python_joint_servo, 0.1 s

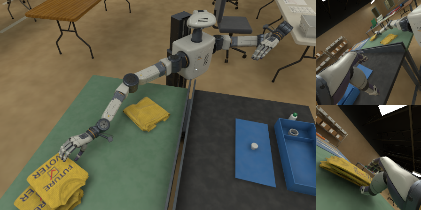R joints 93 97 -112 38 -20 -22 127, 239 -1060 875, 16 -79 -59, 12 -58 81, 63, tips 15 8 125, 21 85 125, 4 86 125, -12 86 121, -28 88 109. L joints 93 49 -51 97 132 -80 -30, 450 120 1069, -1 -39 -92, 3 92 -39, 96, tips 15 12 123, 21 -104 125, 4 -107 126, -12 -107 122, -28 -105 102. Torso joints 473. Camera 908 -1055 1769, -54 44 -71, 64 77 0
right.servo_j([1.624, 1.702, -1.948, 0.663, -0.356, -0.376, 2.210])
right.gripper.move(0.063)
right.move_thumb(0.015, 0.008, 0.125)
right.move_index(0.021, 0.085, 0.125)
right.move_middle(0.004, 0.086, 0.125)
right.move_ring(-0.012, 0.086, 0.121)
right.move_little(-0.028, 0.088, 0.109)
left.servo_j([1.623, 0.849, -0.891, 1.691, 2.312, -1.389, -0.520])
left.gripper.move(0.096)
left.move_thumb(0.015, 0.012, 0.123)
left.move_index(0.021, -0.104, 0.125)
left.move_middle(0.004, -0.107, 0.126)
left.move_ring(-0.012, -0.107, 0.122)
left.move_little(-0.028, -0.105, 0.102)
torso.move(0.473)

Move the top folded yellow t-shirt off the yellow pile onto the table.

right.servo_j([1.625, 1.696, -1.993, 0.659, -0.389, -0.389, 2.287])
right.move_index(0.021, 0.086, 0.126)
right.move_ring(-0.013, 0.087, 0.121)
left.move_index(0.021, -0.106, 0.124)
left.move_little(-0.028, -0.104, 0.102)
